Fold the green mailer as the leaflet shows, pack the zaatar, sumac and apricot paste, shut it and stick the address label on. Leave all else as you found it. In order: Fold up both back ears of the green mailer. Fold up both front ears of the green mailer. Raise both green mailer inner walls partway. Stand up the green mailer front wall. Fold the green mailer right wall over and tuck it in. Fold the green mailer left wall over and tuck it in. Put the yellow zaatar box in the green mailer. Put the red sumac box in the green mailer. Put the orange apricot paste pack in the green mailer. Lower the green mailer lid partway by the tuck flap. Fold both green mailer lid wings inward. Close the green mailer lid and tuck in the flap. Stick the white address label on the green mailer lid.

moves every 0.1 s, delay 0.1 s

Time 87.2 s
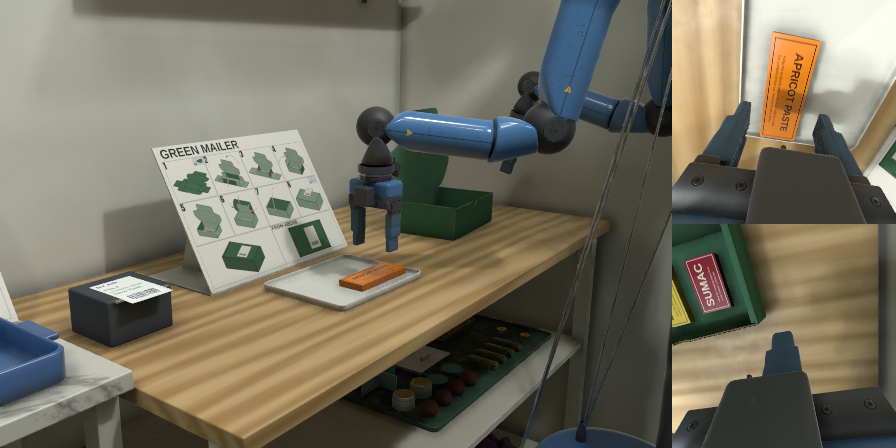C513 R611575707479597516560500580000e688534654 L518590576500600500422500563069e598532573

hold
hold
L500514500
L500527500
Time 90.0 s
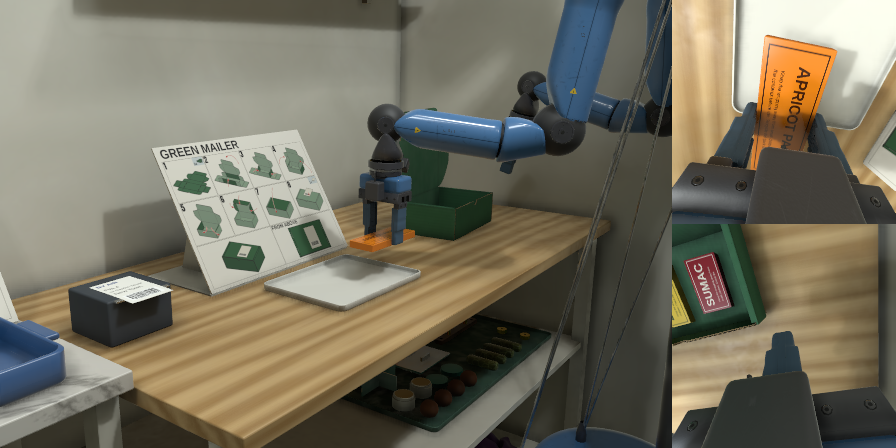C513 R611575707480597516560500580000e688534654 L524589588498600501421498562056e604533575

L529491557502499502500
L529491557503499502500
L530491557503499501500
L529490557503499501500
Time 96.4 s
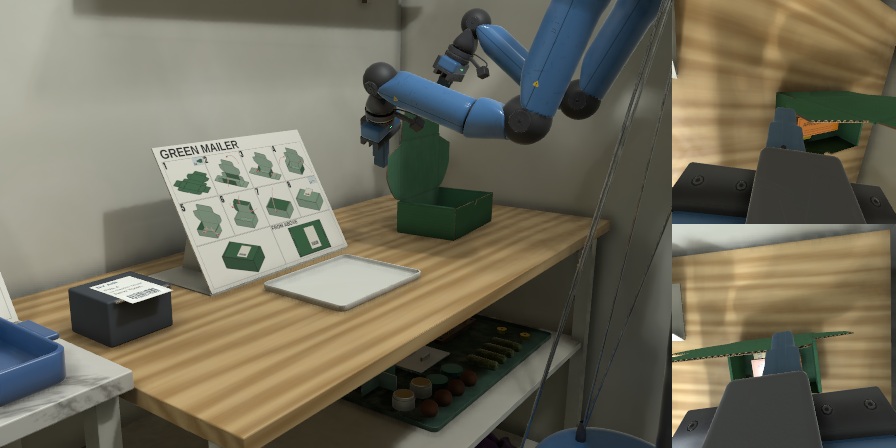C513 R563532714458588519551506586000e647526675 L525562655505585553558455567000e591529586

R517511489
R517513489
R517515489499500499500
R517518489
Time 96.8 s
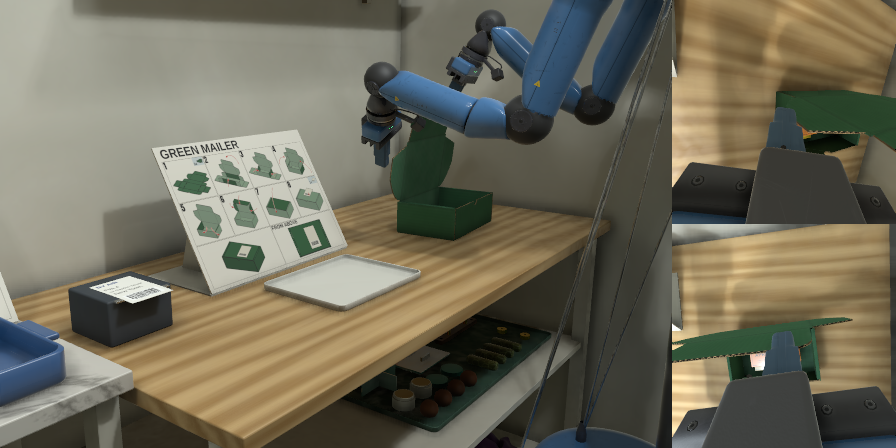C513 R571533709457588520552506585000e654529671 L526562655504585553558455567000e591529586

R518528489
R516538490
R508543495
R501543500
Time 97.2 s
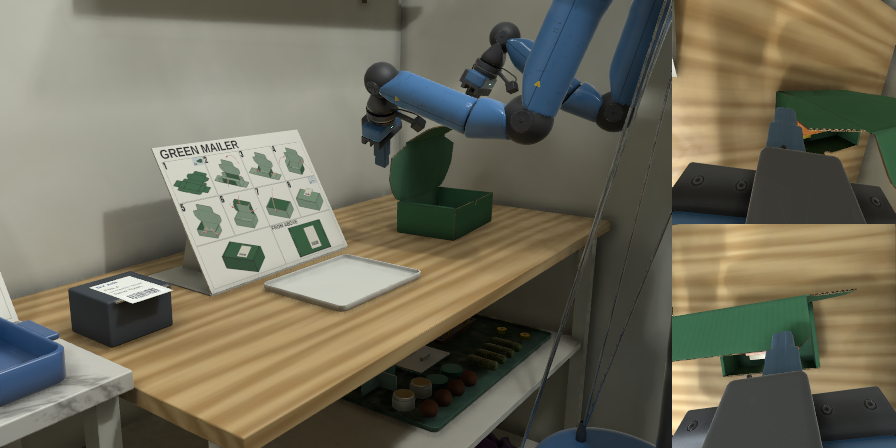C513 R579543703458589519552506585000e666532665 L526562655504585553558455567000e591529586

R495535504
R492525506
R490520507
R492515506
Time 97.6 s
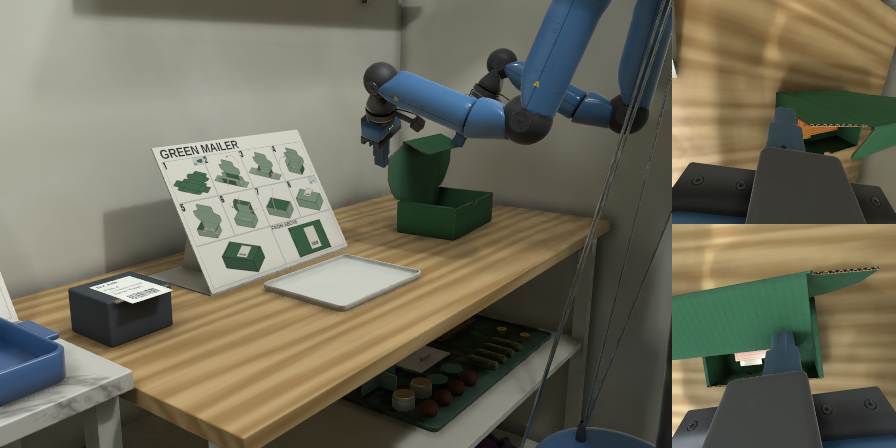C513 R577558704458589519552506585000e670533663 L525562655504585553558455567000e591529586

R502495499
R511475493
R509468494
R503469498
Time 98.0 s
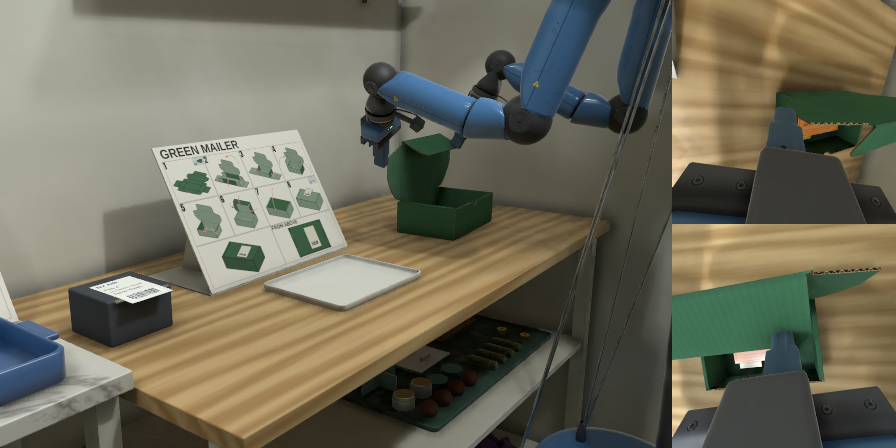C513 R577556704458589519552506585000e670533663 L525562655505585553558455567000e591529586

R499470501
R500472504
R508480518497499501500
R516489534494497502500
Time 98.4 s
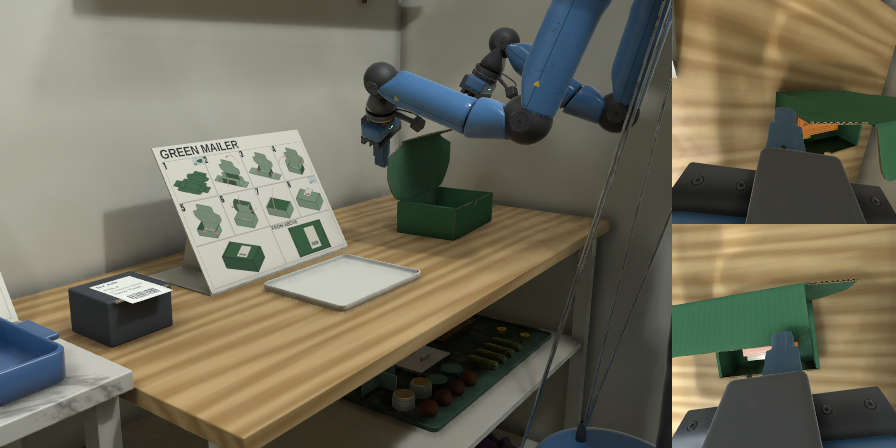C513 R578543705458589519552506585000e665532666 L525562655505585553558455567000e591529586

R519498540491496503500
R517505541490495503500
R512515539488495502500
R505523537487495501500
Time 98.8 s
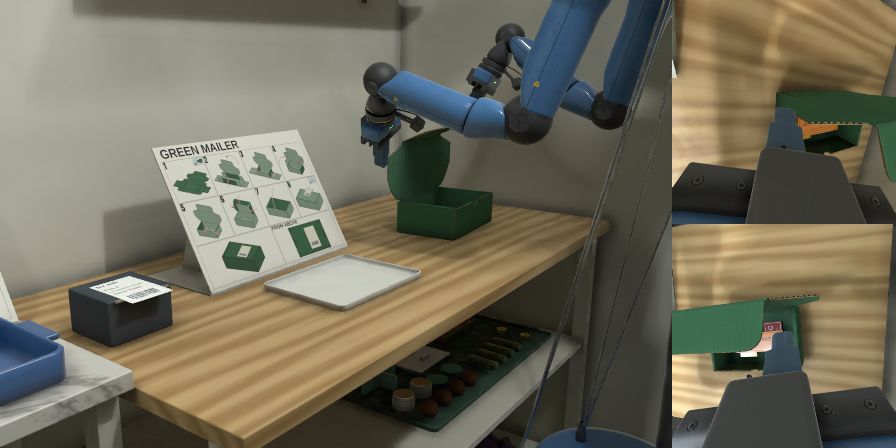C513 R585541721454589505546519587000e664531673 L525562655505585553558455567000e591529586

R499528533489496499500
R493530530491498498500
R487531526494499496500
R485530522498500495500
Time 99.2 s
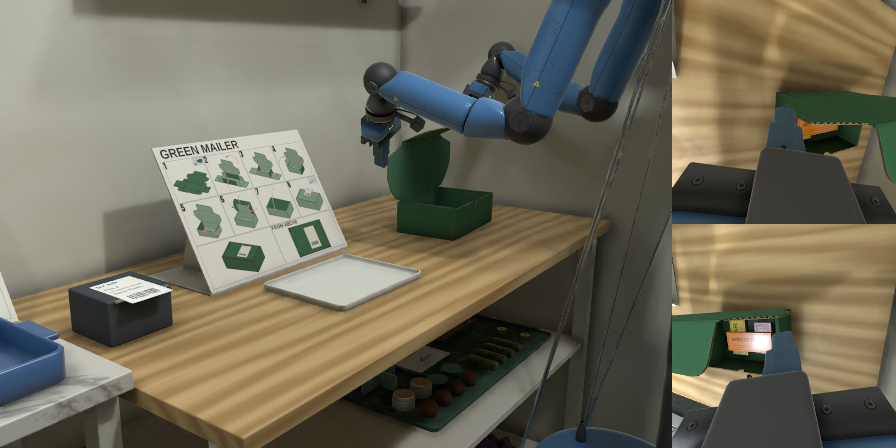C513 R585553736455588486541535585000e659527685 L525562655505585553558455567000e591529586

R490518512500501497500
R496505503
hold
hold
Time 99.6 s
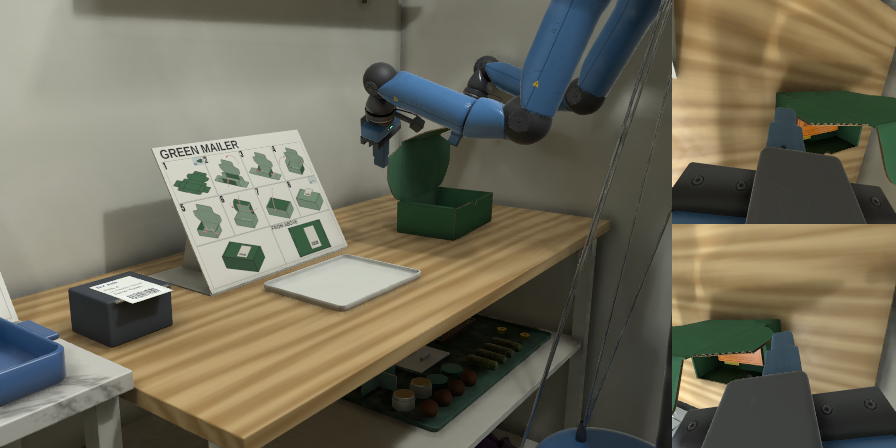C513 R581561742458589484543535583000e655524691 L525562655505585553558455567000e591529586

hold
hold
R494501493496498502500 L503500508
R489501486492497505500 L506500515
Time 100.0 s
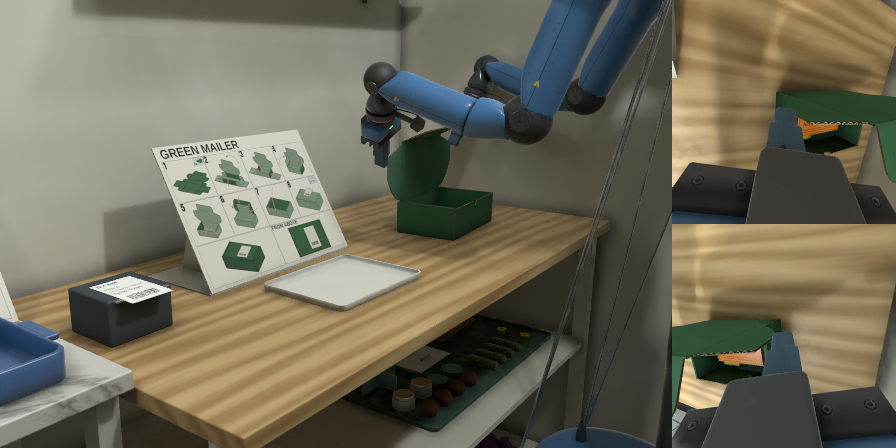C513 R581561742458590484543535584000e655524691 L525562655505585553558455567000e591529586

R495501486494498504500 L509501512500501500500
R504500487497499503500 L512500505
R510500485497499502500 L517500499
R512500481497499502500 L522500497502501499500
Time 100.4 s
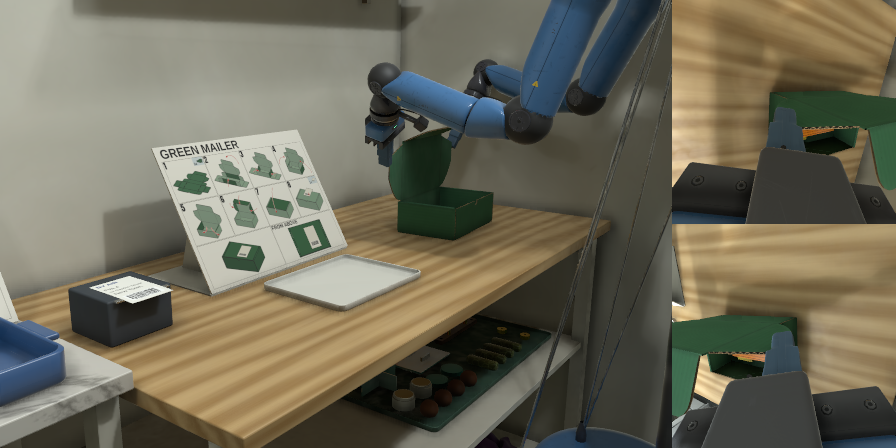C513 R579562737454586476538543582000e656525690 L529562659505585552559455567000e592530587

R511501476496499502500 L526500499503501498500
R508501471495498503500 L529501502504501497500
R503503469495498504500 L530503508505502496500
R498504469495498504500 L529504513506502496500
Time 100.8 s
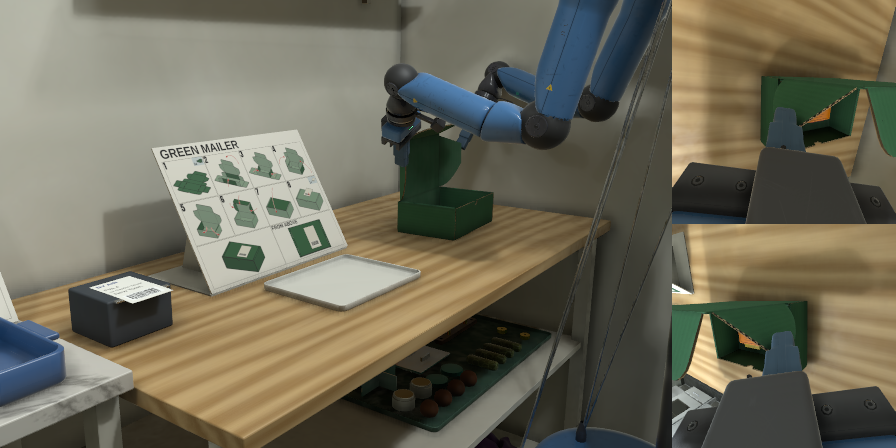C513 R585562728452583471536549580000e661528683 L539562658507583555558452565000e600532583

R493504470494498503500 L526504518506502496500
R493503476494498503500 L521502516506502496500
R510501497498499501500 L507501492
R527499519502501499500 L493499467
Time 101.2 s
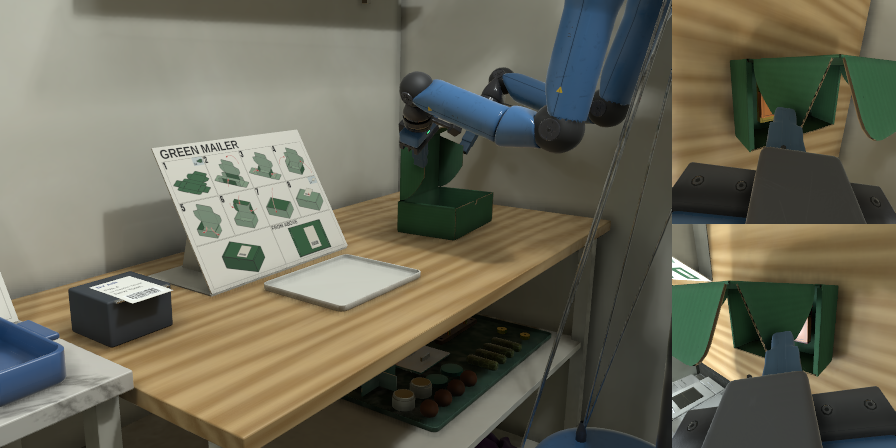C513 R583563715449578463531557577000e665530677 L551563665513578562557443559000e605533581

R524497525506502497500 L480497463
R513497522508502495500 L470497474
R506497521509503493500 L464499498501496499500
R499498522508504494500 L465502518501492499500
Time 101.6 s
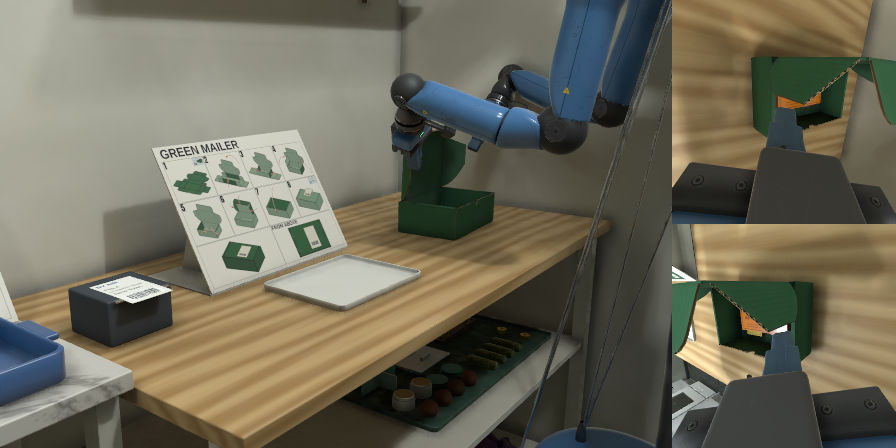C513 R592562724452582470535549580000e666530679 L543562652514577563557442558000e604533579

R482500522504506497500 L478502517500494500500
R469502520500508500500 L493500507
R478500511499506501500 L501499501500499500500
hold
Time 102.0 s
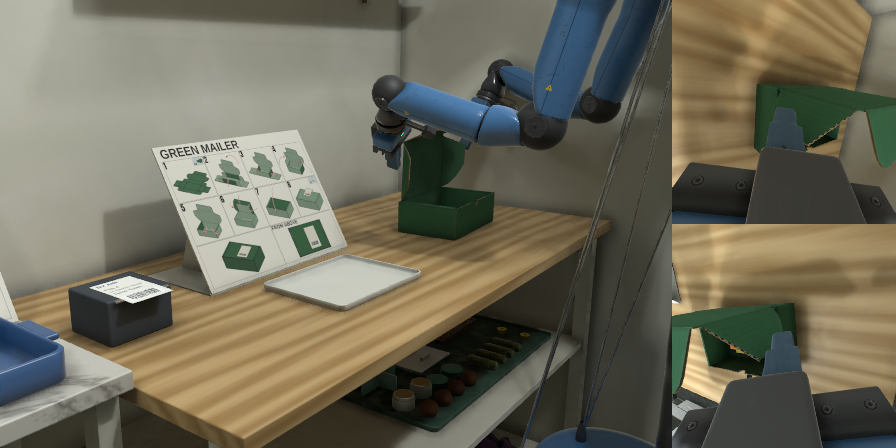C513 R585562734454586480544542579000e661528684 L533563657510576564552441562000e597531582

R501499499
hold
hold
hold
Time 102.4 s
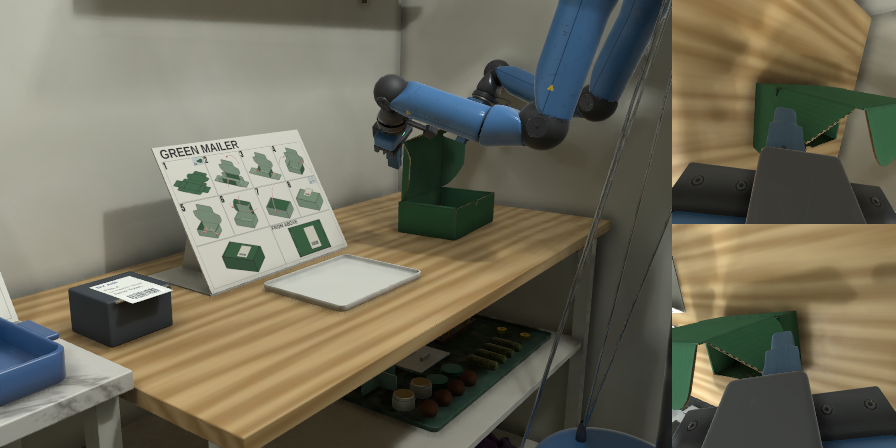C513 R584562734453586480545543578000e660528685 L534563657509576564552441562000e598532582

R499500501 L499500501
R500500501 L499500500
L500500500
hold
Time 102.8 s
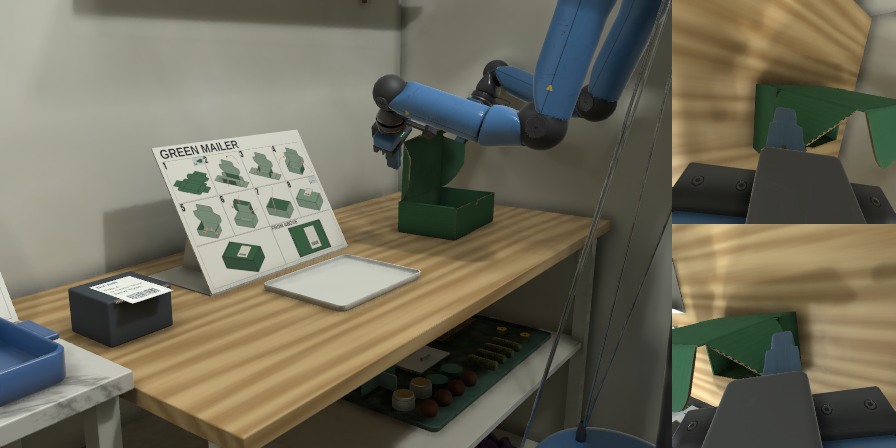C513 R583562735453586480546543578000e660528685 L533563657510576564552441562000e597532582

hold
hold
R490501490495498505500 L506500516501500501500
R481501481490496510500 L512500530
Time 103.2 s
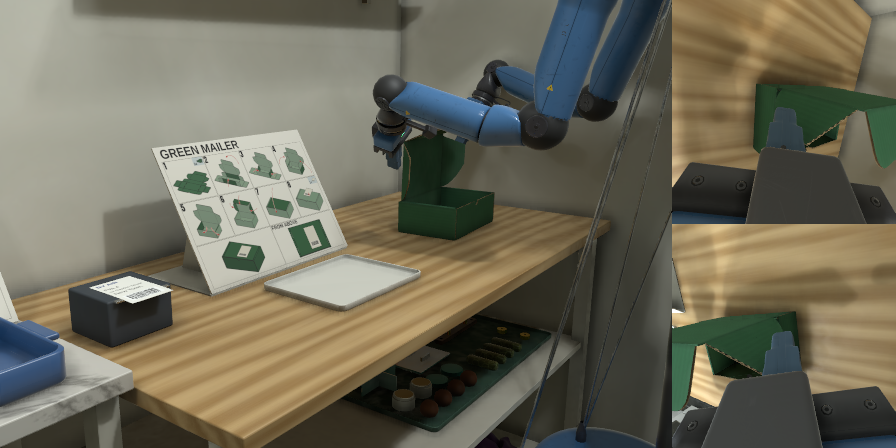C513 R583562734453586480546543578000e660528685 L533563657509576564552441562000e597532582

R481501479491496509500 L515500530501501501500
R485501479494498507500 L515500523
R489501480497499505500 L513500516501500502500
R494500483499499504500 L513500510502500503500
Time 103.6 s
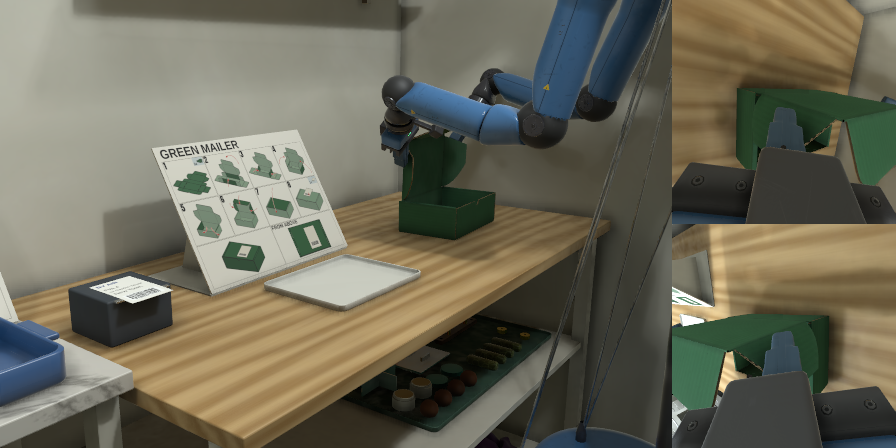C513 R576563726444576468536557574000e660528684 L539563669509575565553441561000e598531585

R504503483502499506500 L516503502505500505500
R513506483505500510500 L519506494508500508500
R518510483507500512500 L521510488509500511500
R519514483507499513500 L522513487509501512500
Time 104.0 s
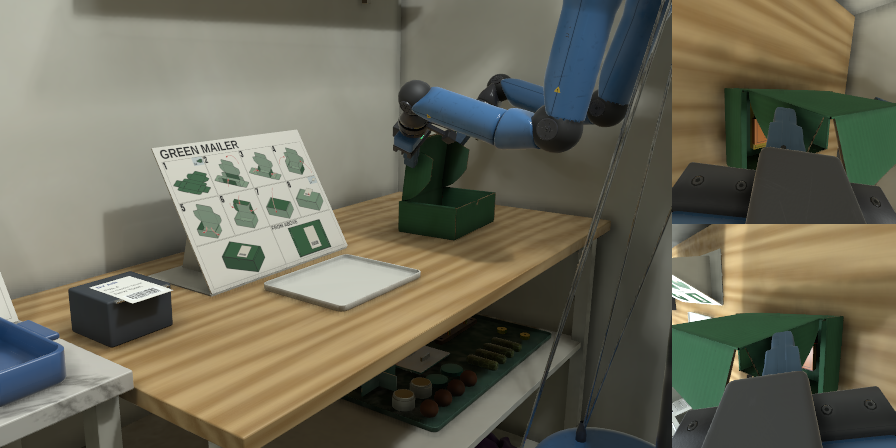C513 R577564719436571470529558576000e666531676 L545564670502571570558442557000e606533580

R518518484507499513500 L521516488509501511500
R517521485507499513500 L519519490510501511500
R514524487507498513500 L517522492510502512500
R512526489507498513500 L515524494509502512500
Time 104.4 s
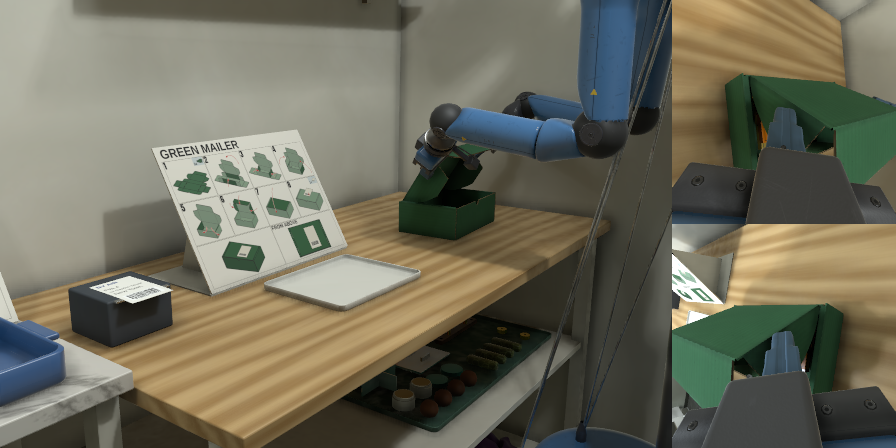C513 R586570713423560477517554583000e678534663 L554570664490560580569446549000e622534568

R510528491508498513500 L512526495509502512500
R507527492507498511500 L510526496508502511500
R504518495504499506500 L505517499504501507500
hold
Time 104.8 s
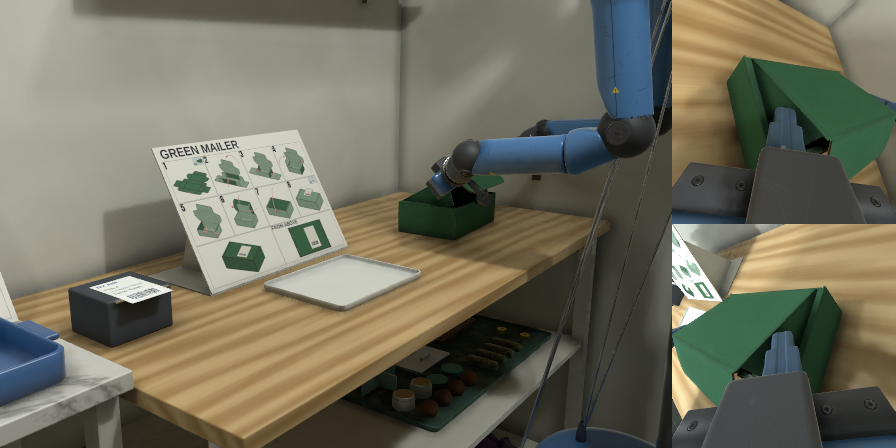C513 R591580710413546482505546589000e683534656 L559581661482546587579454540000e629532562

R499502498500500500500
hold
hold
R504498507501498493500 L498500496493502496500
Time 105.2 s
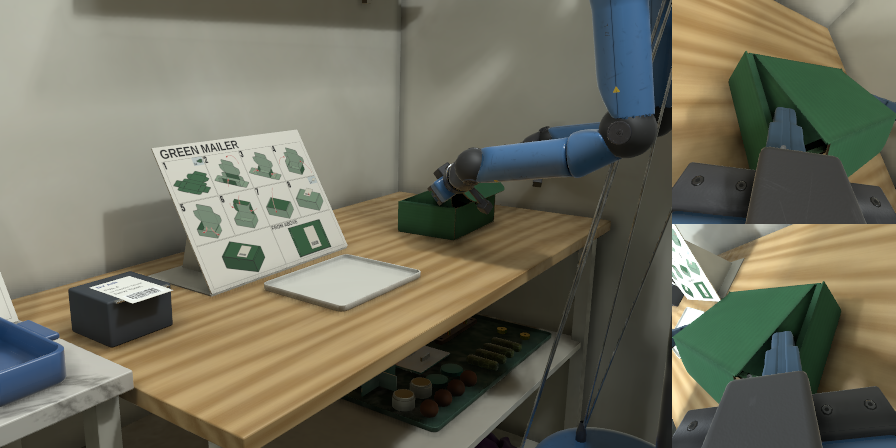C513 R591582710412544483505545589000e683534655 L560582661481545587580455540000e630532561

R509493515503497486500 L496501490487503492500
R511482516510496485500 L496502490485501489500
R511472510517493488500 L499503493485500487500
R510467505521490490500 L502503495486500486500
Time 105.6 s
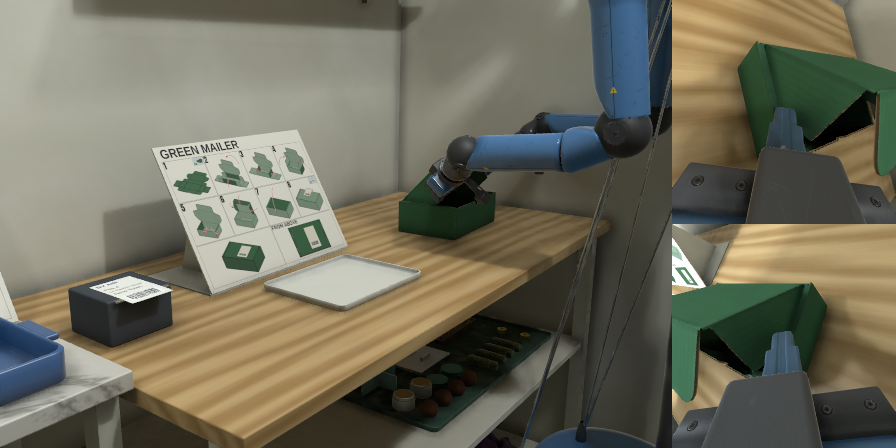C513 R594578714421559483508537593000e682534657 L559583658489559580576454545000e628533564

R508466502522489492540 L504503496487499486500
R505468497522488493540 L505503498488499486500
R502472492522487493540 L505504498488499485500
R498476488521486493540 L504507499489499486500
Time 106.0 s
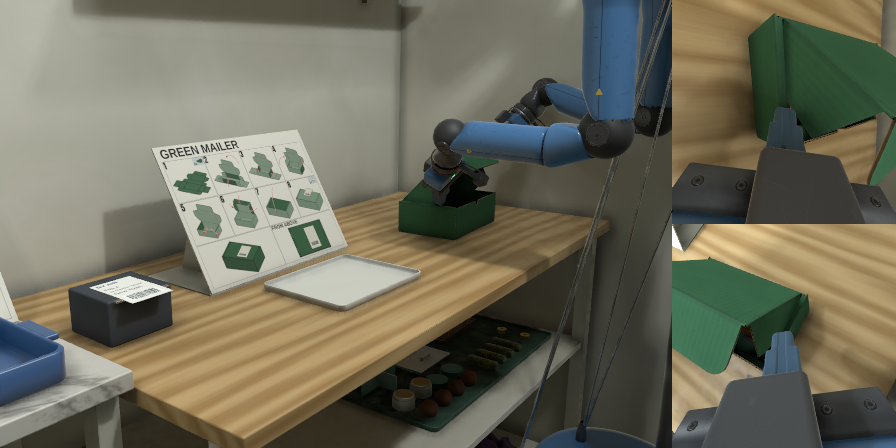C513 R598563715431572493495504600000e684534655 L560584656502575567565448556000e621534568

R495479484521486494540 L504511501490500487500
R492482481521486494538 L503514502490500488500
R489485478520485493500 L502513501491500490500
R484489474519484492500 L501510500495500494500
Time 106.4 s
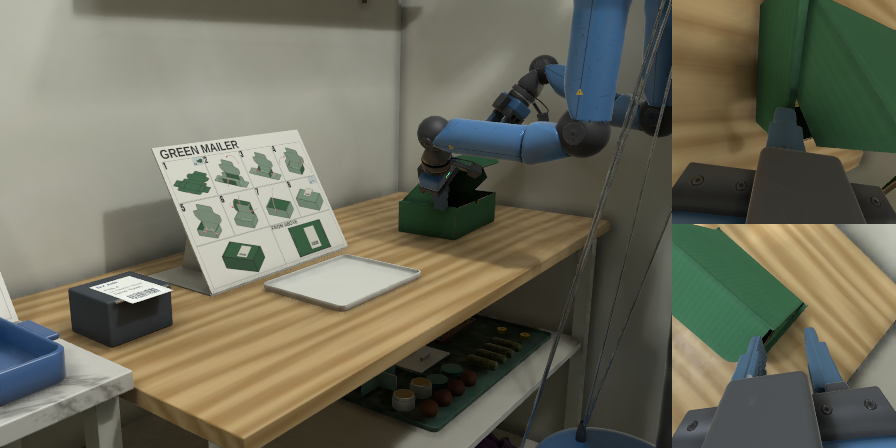C513 R596554708439579505473473592051e686534654 L562588657518582554553446565000e613534575

R478494471518484492500
R473499468517484491500 L501509500
R470502466517484490500
R469503464517483489500
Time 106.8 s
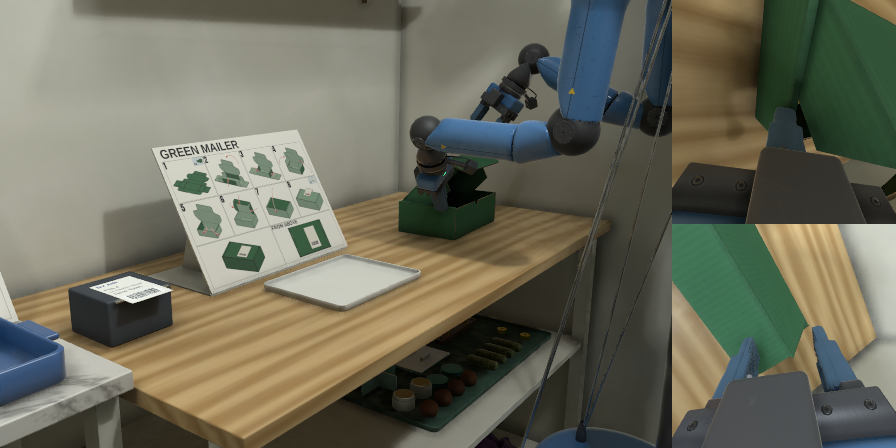C513 R587550695447584515447454572060e685534657 L562589657523583551550445566000e610534577

R471502466515484490500
R482501480509491494500
R493500494
hold
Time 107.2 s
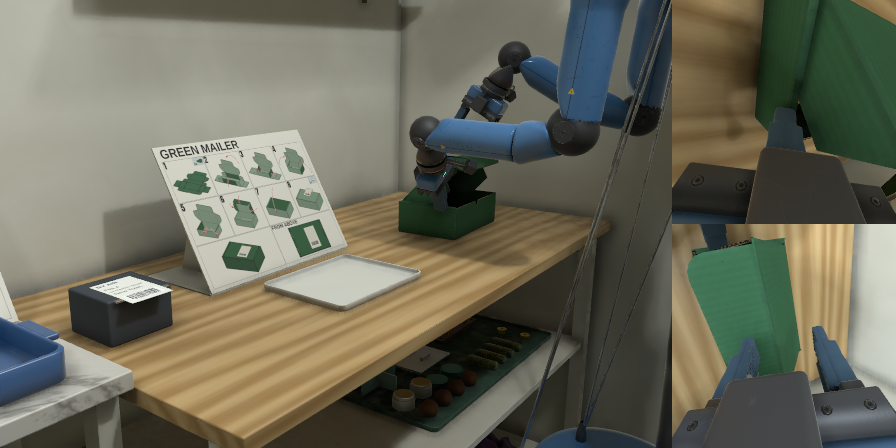C513 R577551681455586524428449548060e675534659 L562589656524582551550444566000e610534577

hold
hold
R499501501
hold
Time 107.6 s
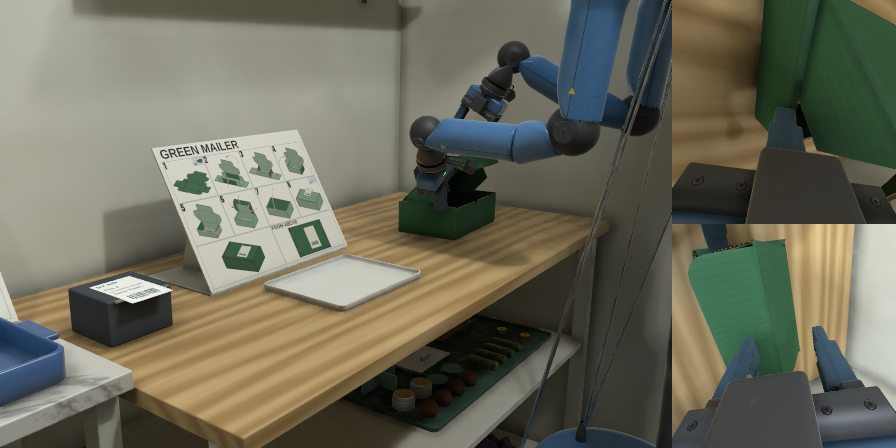C513 R577551681455586524428449548060e675534659 L562589657523583551550444566000e610534577

R498501502
hold
hold
R499501501
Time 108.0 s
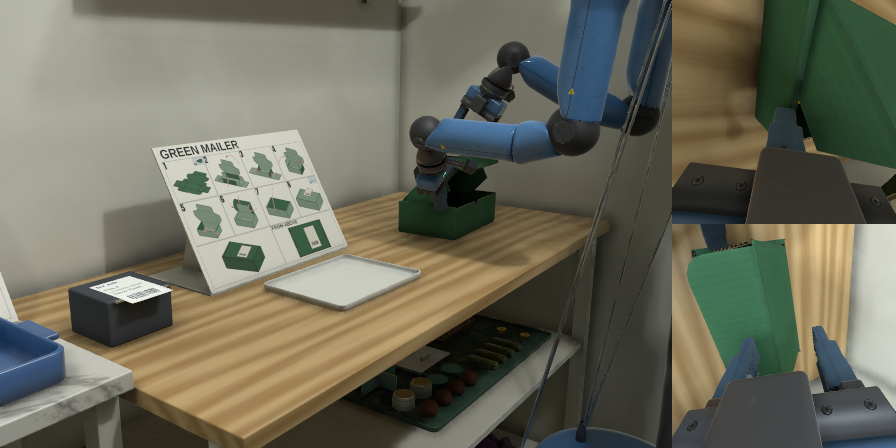C513 R576551682455586524428449548060e675534659 L562589657523582551550444566000e610534577

hold
R501506499
R504515498
R506522497
R506524496500501500500
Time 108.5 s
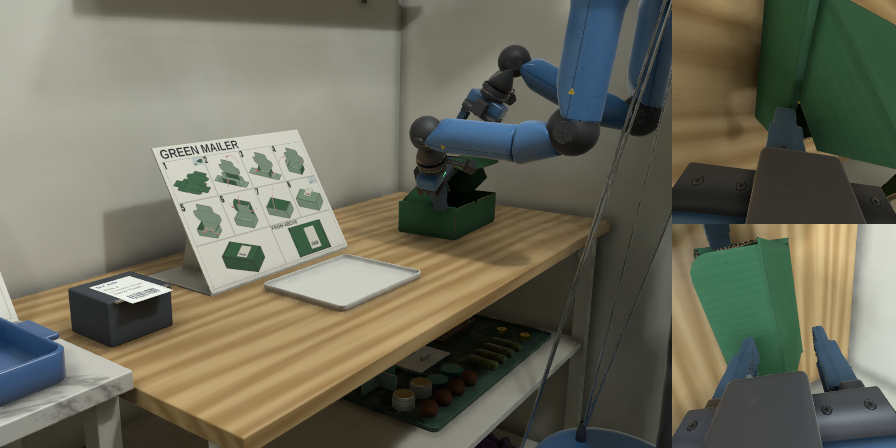C513 R577555681455586524428449548060e677534659 L562589657524582551550444566000e610534577

R504526497499501499500
R499529501498501497500
R493528505497500496500
R489524508496500494500
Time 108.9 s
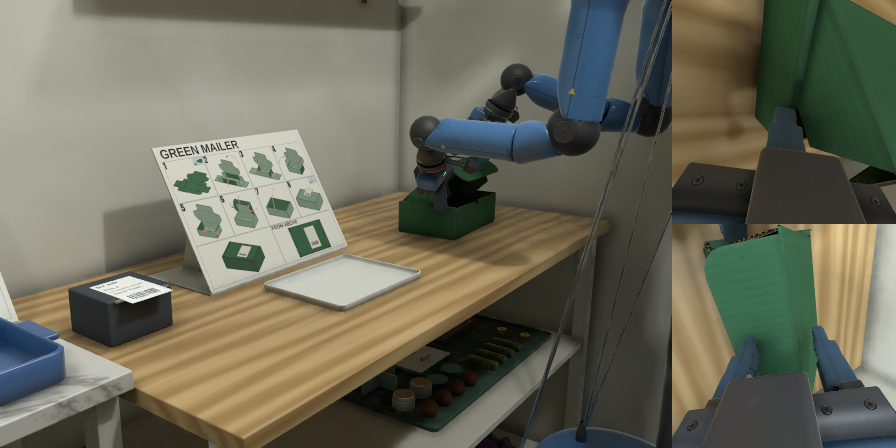C513 R579566680457587523428452549060e681534658 L562589657523583551550444567000e610534577

R487522510495500492500
R487522509494500491500
R492519506495500493500
R499513501497500496500
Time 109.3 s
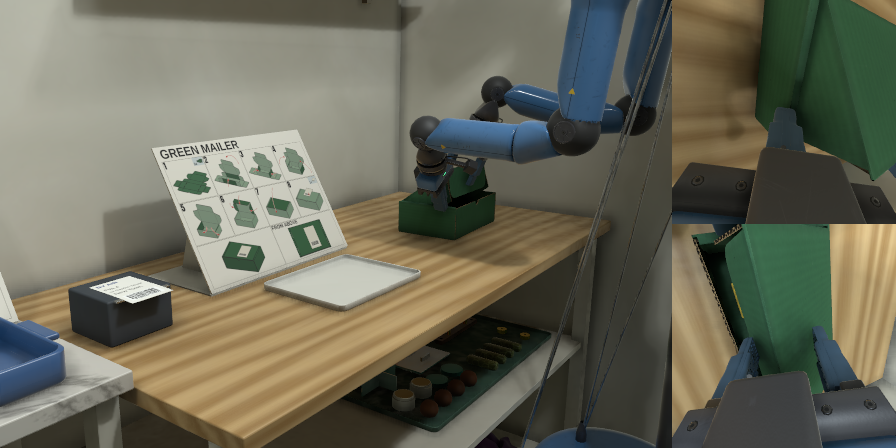C513 R575576683468593516423464553060e671533660 L562589657523583551550444566000e610534577

R504510497498500498500
R507511495499500498500
R506510496499500498500
hold
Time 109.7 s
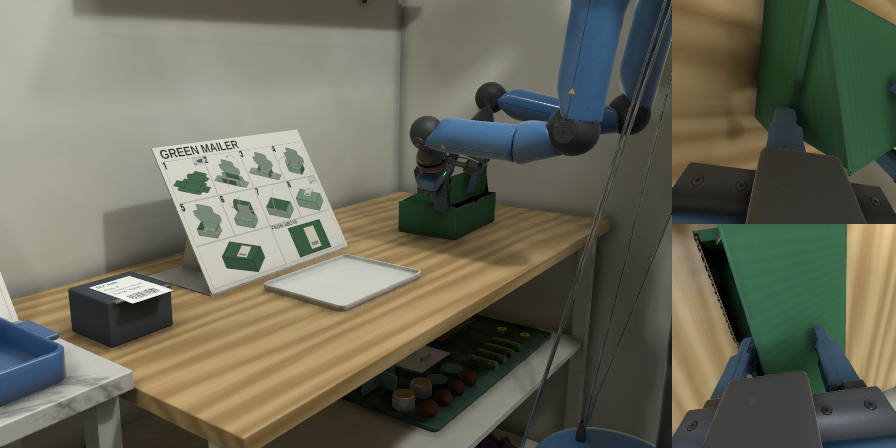C513 R576581682472595513422469554062e670533660 L562589657523583551550444566000e610534577

R502502499
hold
hold
hold
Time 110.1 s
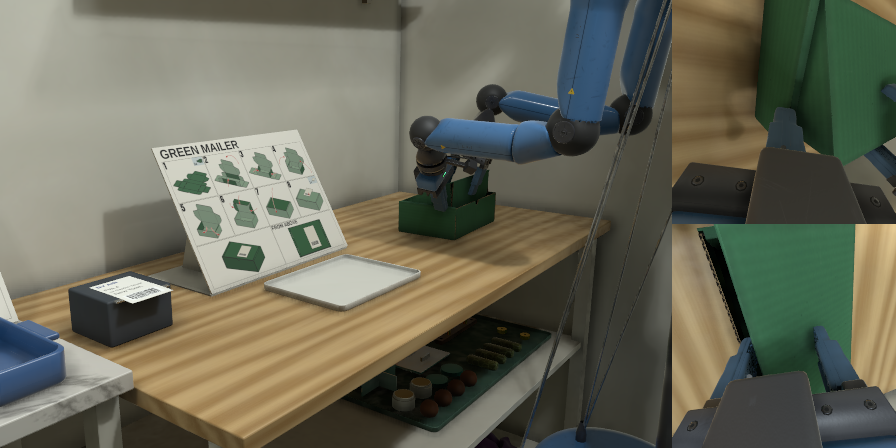C513 R576581682472595513422469554062e671533660 L562589657524582551550444566000e610534577

R506504496497500495504
R511507493494500491500
R510511493492500489500
R506514495491500488500
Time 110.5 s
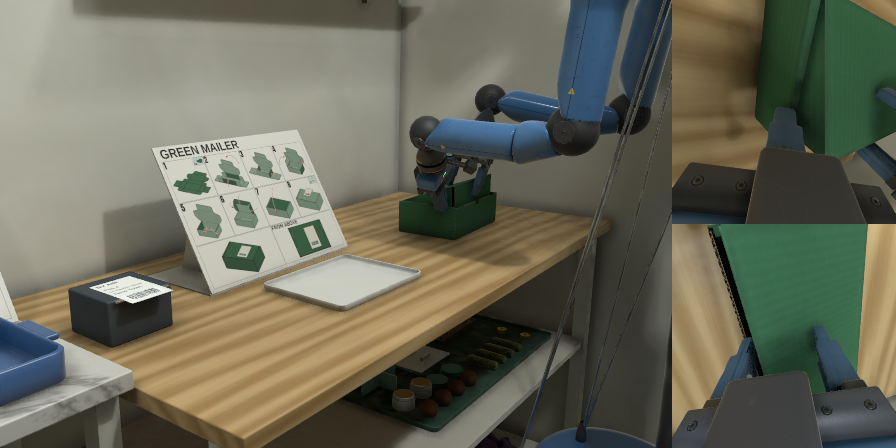C513 R579583680477597510420476555062e670533661 L562589657524582551550444566000e610534577

R503516498491500488500
R501515499492500489500
R501509500495500493500
hold
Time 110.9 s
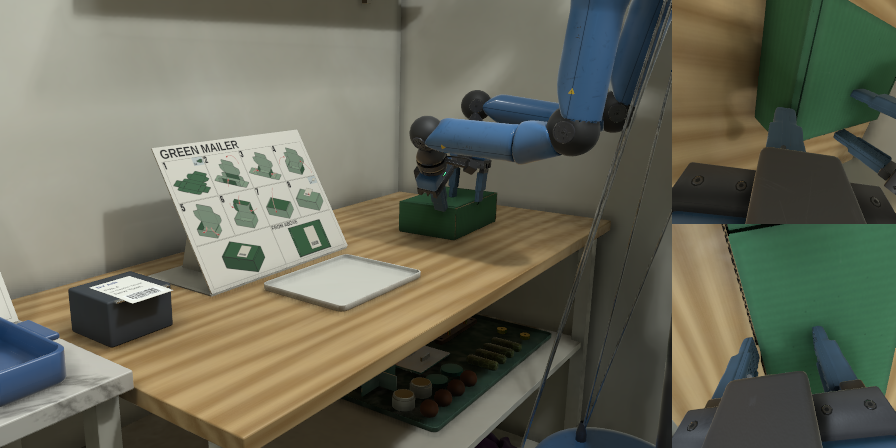C513 R580588679494600498418497557061e661532663 L562589657523582551550444566000e610534577

R500504501500500499500
hold
hold
hold
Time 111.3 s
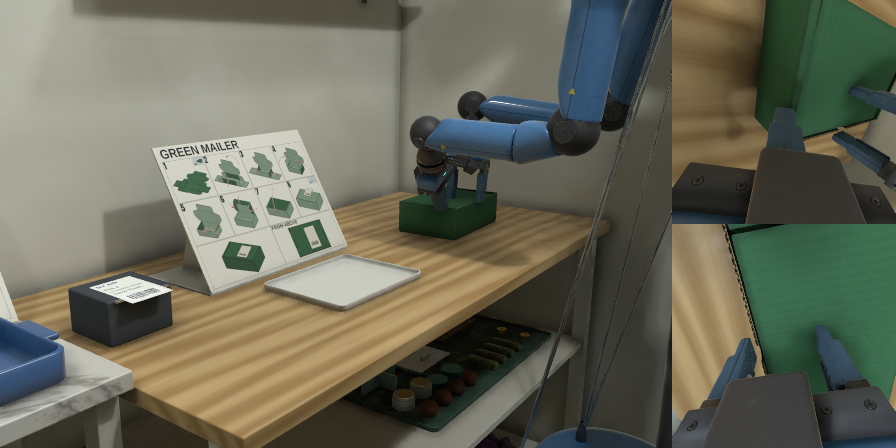C513 R580589679496600497418499557066e660531663 L562589657523582552550444566000e610534577

hold
R500498501500500500500 L498496494501501505500
R500492501501500501500 L494483487503500508540
R500487500501500502500 L486474479504496507540
R502486499502500503500 L480472469503492504540
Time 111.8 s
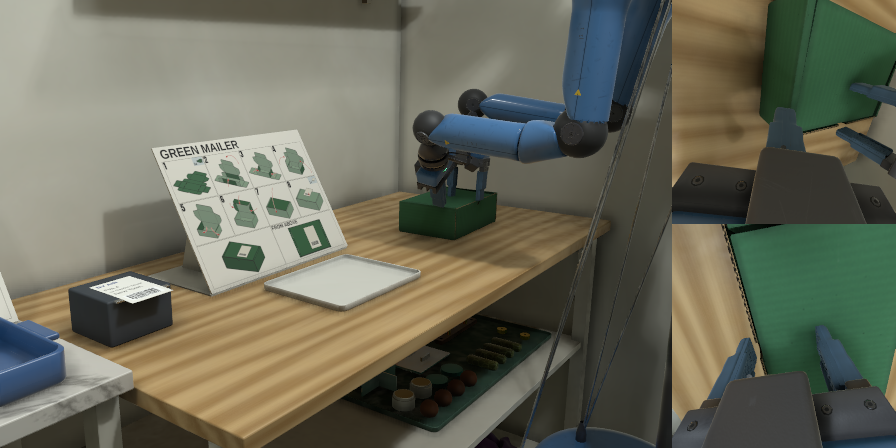C513 R580586679495600498418497556066e661532663 L560584653517582554553446565000e614534574

R503486501503500504500 L474474461502488501540
R504486504503500504500 L470477456502485499540
R507487508503500504500 L467478454502483498532
R510487511504501505500 L466479455501483498500
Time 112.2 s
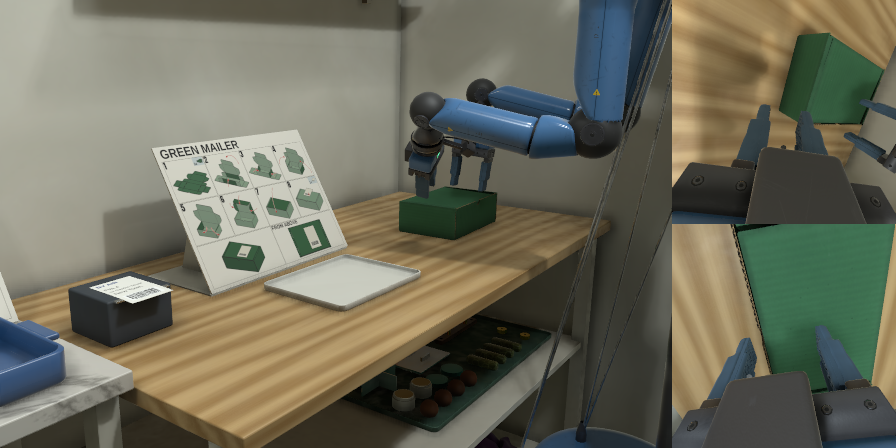C513 R582580680489599502418490556066e665532662 L548573635506580559540444572038e618534572

R512486513505501506500 L466479455501483498500
R513486513505501506500 L467478454501483499500
R514487512505501505500 L468478453501483499500
R514487512505501505500 L467478452501483498500
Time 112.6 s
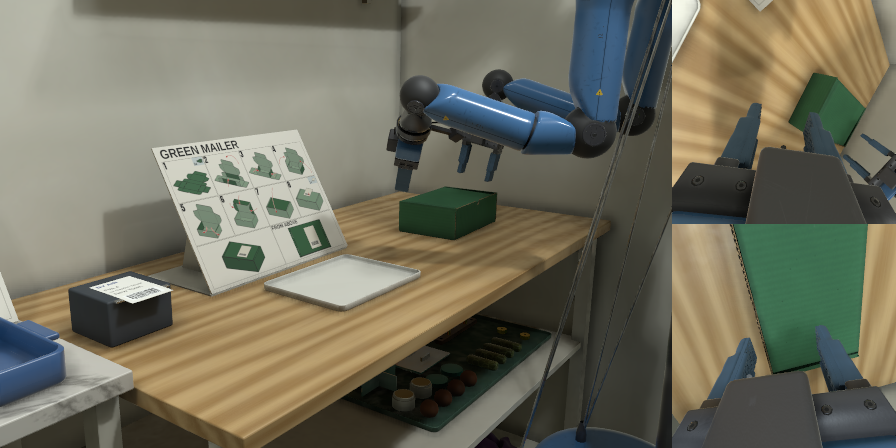C513 R587574686480598509420479556066e673534661 L533563614492579561518441579048e616534573

R513487513505500506500 L466478453501483498500
R512487513505500506500 L466478453501483499500
R513487513505501505500 L466478453501484499500
R513487513505501505500 L466478452501484498500
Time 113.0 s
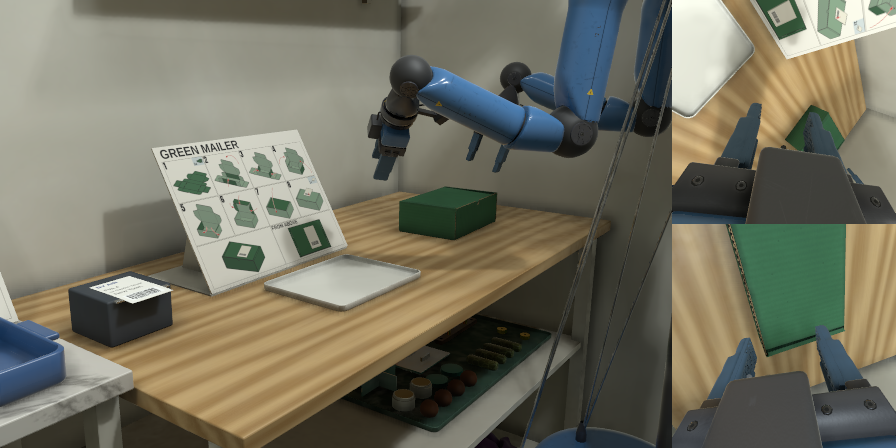C513 R593568692472595516423468555066e682534658 L519553593479578559496439579048e607534571

R513486513505501506500 L467478452502483498500
R513486512505501506500 L467477452502483498500
R513486512505501506500 L467477452501483498500
R514486513505501506500 L467478452501483499500
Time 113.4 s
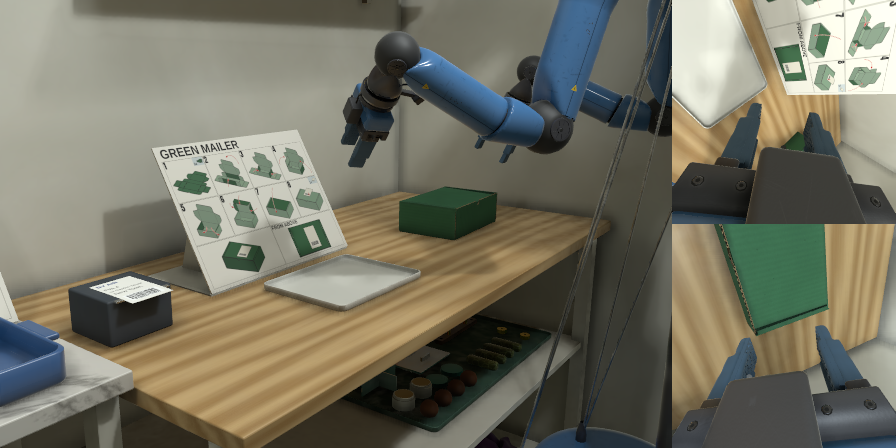C513 R599562697464590523427457553066e689534655 L504543572467577554475437574048e594531565

R514487513505501505500 L468478452501483499500
R513486513505501505500 L468478452501483498500
R513486513505501506500 L468478452501483498500
R513486513505501506500 L468478452501483498500
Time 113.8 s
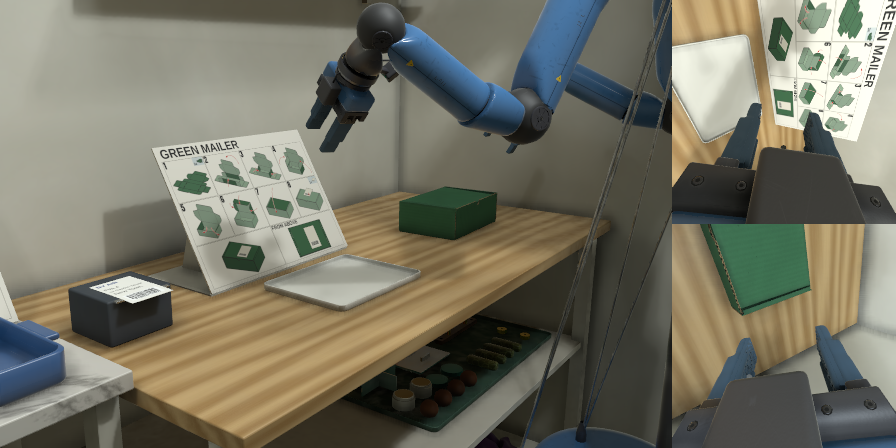C513 R605555703456585530432447551066e696532651 L490533551457577546455437563048e581525556

R513486513506501506500 L469478452501483499500
R514486512506501505500 L469478452501483499500
R514486512505501505500 L468478451501483498500
R514486513505501506500 L468478452501483498500
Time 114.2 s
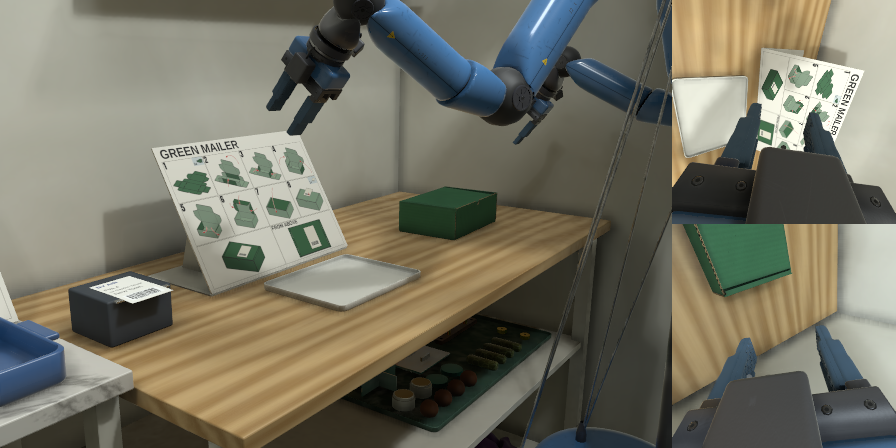C513 R611549709450578537438437547066e702531645 L476524529448578536438437548048e569516545

R513485513505501506500 L469478452501483499500
R513486512505501505500 L471479455500484499500
R508492508 L483487472500490499500
R503498502501500501500 L495496491
